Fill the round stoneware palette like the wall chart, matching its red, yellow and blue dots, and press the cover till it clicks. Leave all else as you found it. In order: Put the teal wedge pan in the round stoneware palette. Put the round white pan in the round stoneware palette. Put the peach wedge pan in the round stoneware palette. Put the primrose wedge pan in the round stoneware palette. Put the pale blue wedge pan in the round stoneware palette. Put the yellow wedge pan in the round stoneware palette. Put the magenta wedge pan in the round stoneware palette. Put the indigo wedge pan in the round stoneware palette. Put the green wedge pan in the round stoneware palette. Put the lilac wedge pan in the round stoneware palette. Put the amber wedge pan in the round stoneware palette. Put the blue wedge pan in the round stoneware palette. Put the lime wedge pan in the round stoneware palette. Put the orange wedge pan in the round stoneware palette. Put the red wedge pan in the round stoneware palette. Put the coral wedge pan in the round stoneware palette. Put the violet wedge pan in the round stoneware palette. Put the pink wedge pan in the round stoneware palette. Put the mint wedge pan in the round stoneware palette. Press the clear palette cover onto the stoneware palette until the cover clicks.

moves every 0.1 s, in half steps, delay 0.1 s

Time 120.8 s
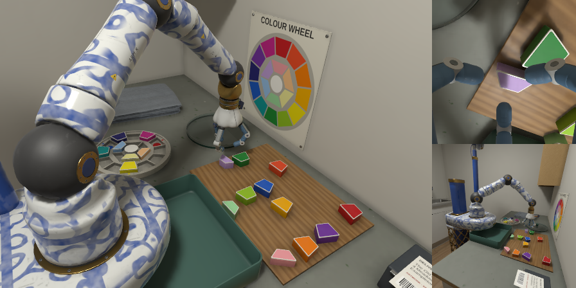C534 R517639444500600500550500414047t500469633i527516633m473516633e467526401

R558522485501504498500
R535516491
R513508496
hold
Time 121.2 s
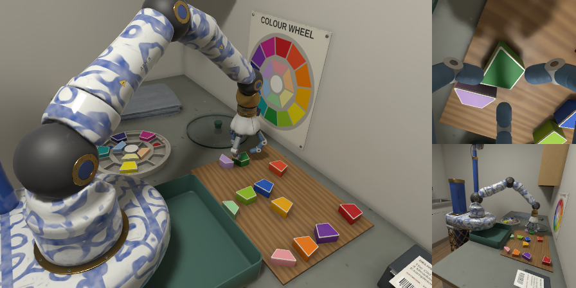C534 R529643441500600500548500413047t500469633i527516633m473516633e476531401

R500500500500500500500
hold
hold
R500512500
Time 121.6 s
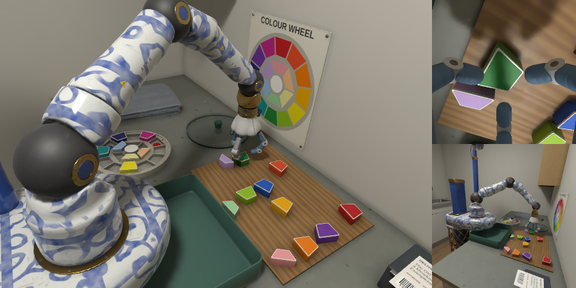C534 R529643441500600500548500413047t500469633i527516633m473516633e477532401

R500522500
R500524500
R499516498t500502500i498499499m502499499
R498508499t500504500i496498499m504498499
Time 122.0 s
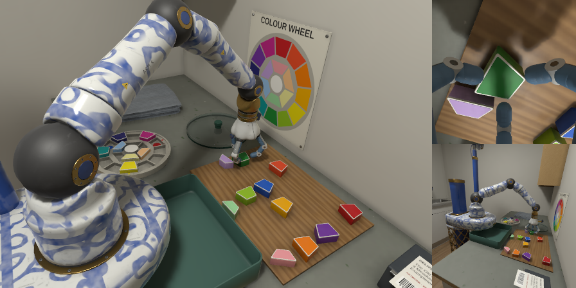C534 R529647441500600500549500413047t500469633i527516633m473516633e478534402

R500504500m505497500
R500502500t500504500i496498500
Rt500501500i496498500m500500501
Rt500502499i499499499m501499499
Rt500504498i496498497m505497497
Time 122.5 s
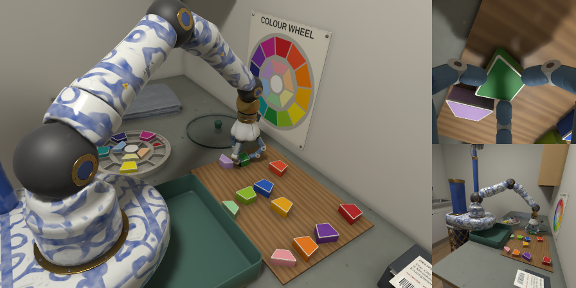C534 R529648441500600500549500413039t500473632i524514632m476514633e478535402

Ri496497497
hold
R500496500i495497498
R500490500t500505498i494497497m507496497
R500478500t500504498m506497497
R500468500
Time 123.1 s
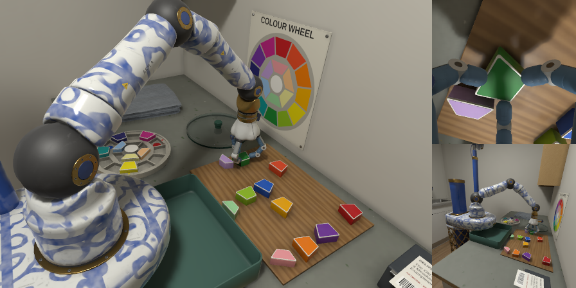C534 R529647441500600500548500413039t500473632i524514632m476514633e478534402

R500462500
R500462500m507496497e486482496
R500474500t500505498i493497497m508496496
Ri492496497
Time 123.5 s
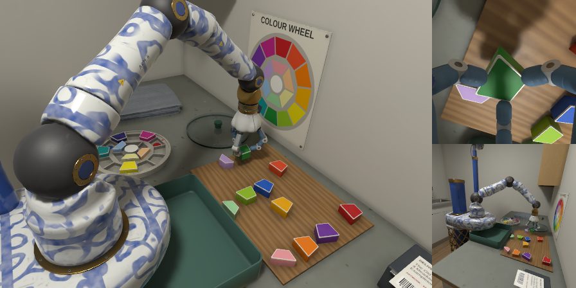C534 R529639441500600500549500413039t500473632i524514632m476514633e476530401

hold
Ri492496496
hold
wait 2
R498500501
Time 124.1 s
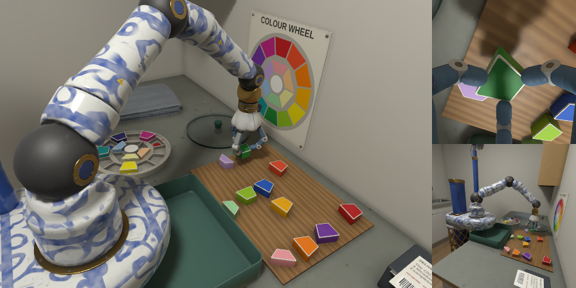C534 R529639441500600500549500413039t500473633i524514633m476514633e475530401

hold
hold
hold
R483490499500492500500
R460482498500482500500
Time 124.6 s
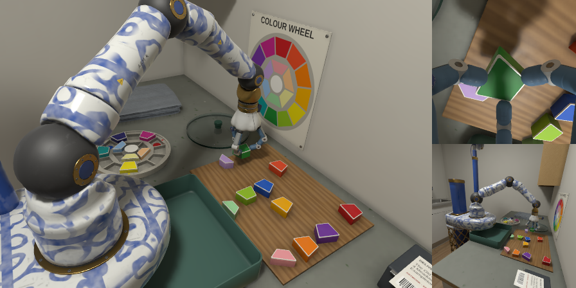C534 R528639441500600500549500413039t500473633i524514633m476514633e475530401

R421480495500466500500
R389484494498452501500
R369490496498444501500
R367496494498442501500
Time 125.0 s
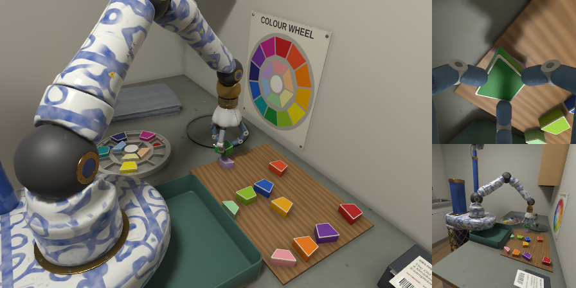C534 R510635441500600500571500429039t500473633i524514633m476514633e467521398

R369502494498442501500
R369502494499442502500
R367502494499442502500
R369500494501442502500
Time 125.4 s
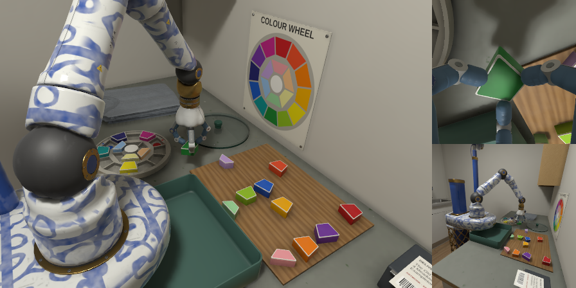C534 R482636440500600500594499465039t500473633i524514633m476514633e454513395

R368502492501442502500
R369500494499442502500
R369502494498442501500i491497495
R369502496498444501500
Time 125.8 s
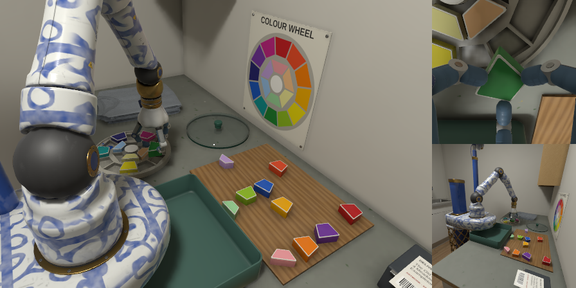C534 R454636439500600499600500507039t500473633i524514633m476514633e443509392

R369502494499444502500
R370502493499444502500
R388510494501450502500
R409520496501460502500
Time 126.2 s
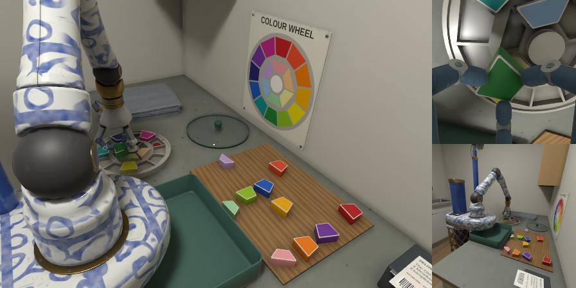C534 R427637438500600499588500547039t500473633i524514632m476514633e432508391

R439520498501474502500
R463514496501484502500
R485506498501492502500t500504498i494498497m507498497
R496502501
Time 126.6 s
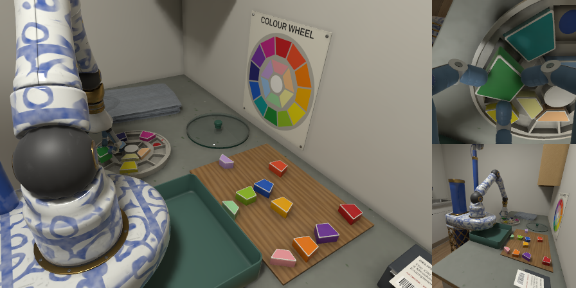C534 R415641438500600499579501562039t500473633i524514632m476514633e425511392

hold
hold
R500508500
R500516500498500501500
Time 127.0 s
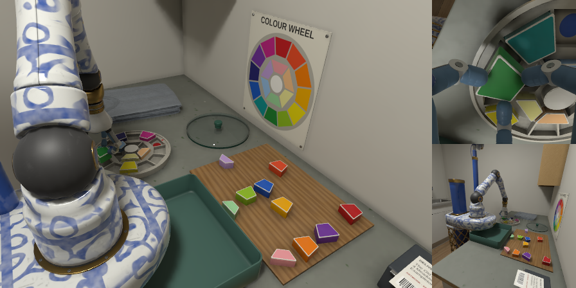C534 R415641438499600499578501562039t500473633i524514632m476514633e426512393

R500518500
R502514499
R502512499
R500510500
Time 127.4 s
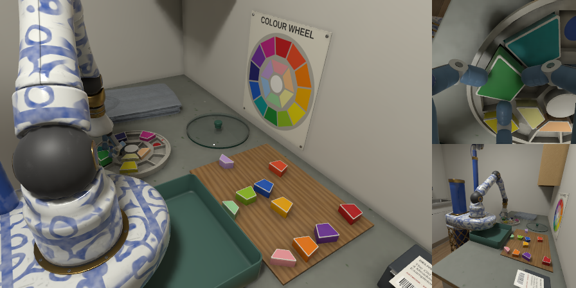C534 R415645438499600498578502562039t500473633i524514632m476514633e425514395

R500508500
R499506498i492498497m507497497
Rt500504498i492497496m508497496
R500500500t500505498i491497496m509496496
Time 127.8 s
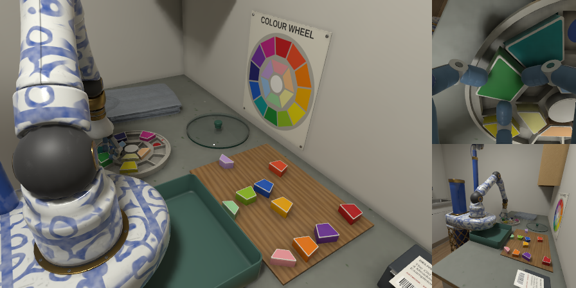C534 R415647438499600498578502562039t500473632i524514632m476514633e425515396

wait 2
R500502500
R500504500499500498500
R500504500
Rt500503498i493498497m507497497
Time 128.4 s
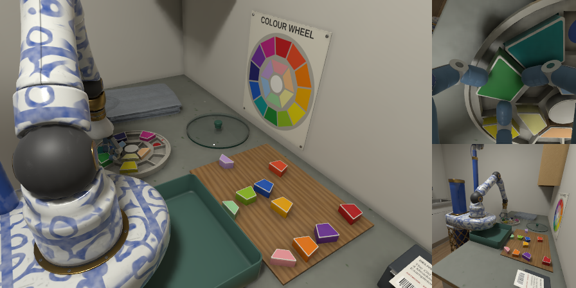C534 R415647438500600498578501562039t500474633i524515632m476514633e425516396

Rt500501499i498499499m503499499
R500494500t500499500i501500500m499500500
R500484500t500498500i501501500m499501500
R504476499t500501500i499500500m501500500
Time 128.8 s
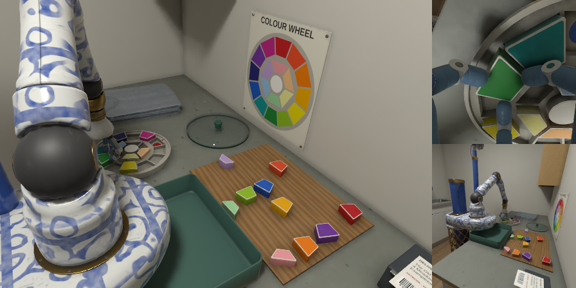C534 R415647438500600498578501562039t500473633i524514633m476514633e424516396

R516474499500504500500t500500501
R537474499500512500500t500501500i499499500m501499500
R575474500500522500500t500499500
R609476502500532500500
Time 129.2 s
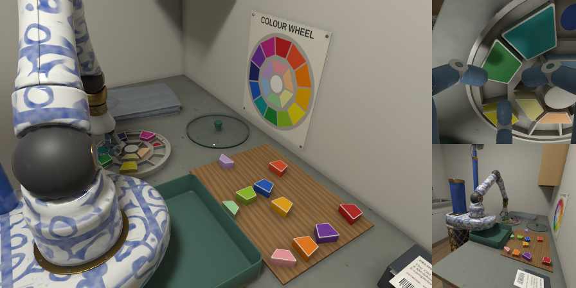C534 R418642438500600498581501559039t500473633i524514632m476514633e427512394

R630486500500538500500
R632494500501540498500
R632498500501540498500
R630498502499538498500
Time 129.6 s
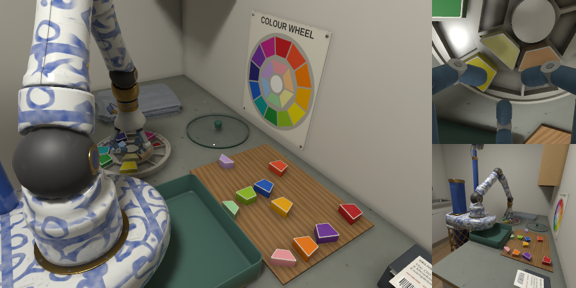C534 R444639438500600499593501536039t500472633i524514632m476514633e439509392

R634498501500538500500
R632500500502540499500
R632500500501540498500
R630498502501538498500
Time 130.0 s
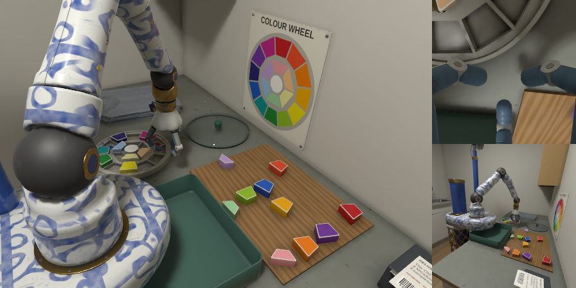C534 R471638438499600499600501509039t500472633i524514632m476514633e453510393

R632498502499538498500
R630502500502538499500
R611512500502534499500
R588522501501526498500
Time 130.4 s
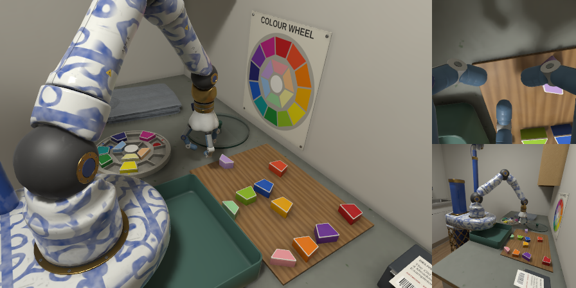C534 R499638438500600499598500480039t500472633i524514632m476514633e465516394

R561524500499518498500
R535518500502510499500
R515508500502504499500
hold
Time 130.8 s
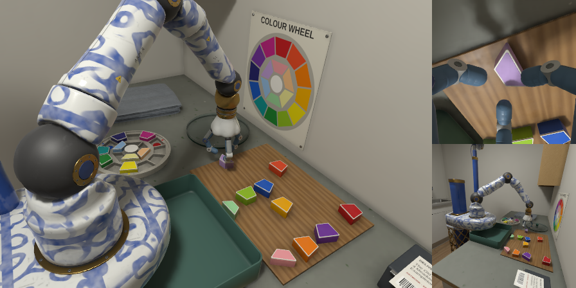C534 R513643438500600500594500466039t500472633i524514632m476514633e473522397

R500500500
hold
R500502500
R500512500
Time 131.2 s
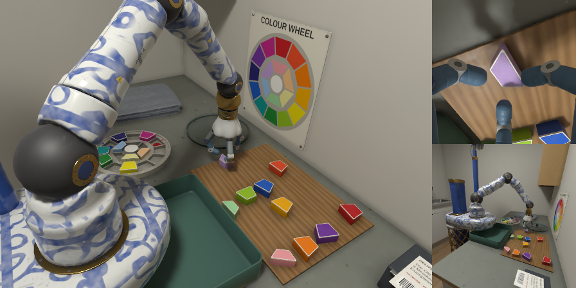C534 R514643437500600500594500466039t500472633i524514632m476514633e473522397

R500522500
R500522500
R500516500t500503500i498498500m503498500
R500510500t500505500i496497500m505497500
